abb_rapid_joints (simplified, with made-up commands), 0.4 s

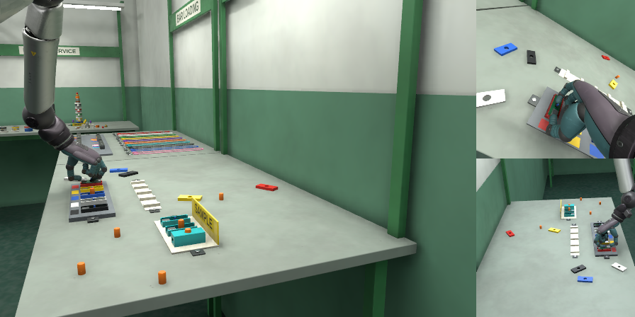R joints -33 60 40 117 49 -47 -30, 258 422 22, -13 17 -98, 90 44 -4, 15, tips 17 26 107, 18 67 109, 6 45 63, -10 43 56, -22 42 50. Torso joints 745. Base. Camera 759 -671 302, -5 98 -19, 100 5 -1
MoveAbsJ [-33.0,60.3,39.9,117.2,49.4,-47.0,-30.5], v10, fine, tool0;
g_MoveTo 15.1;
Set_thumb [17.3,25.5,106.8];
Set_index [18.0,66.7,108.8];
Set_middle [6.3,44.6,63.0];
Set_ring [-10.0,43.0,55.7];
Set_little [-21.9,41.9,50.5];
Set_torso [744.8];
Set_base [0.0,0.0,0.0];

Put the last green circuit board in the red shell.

MoveAbsJ [-33.3,62.1,39.5,118.5,43.6,-51.4,-26.1], v20, fine, tool0;
g_MoveTo 0.5;
Set_thumb [17.5,30.9,104.2];
Set_index [19.1,58.4,105.4];
Set_middle [6.3,44.6,62.9];
Set_ring [-10.2,43.2,55.6];
Set_little [-21.5,41.9,50.4];
Set_base [0.0,0.1,0.0];
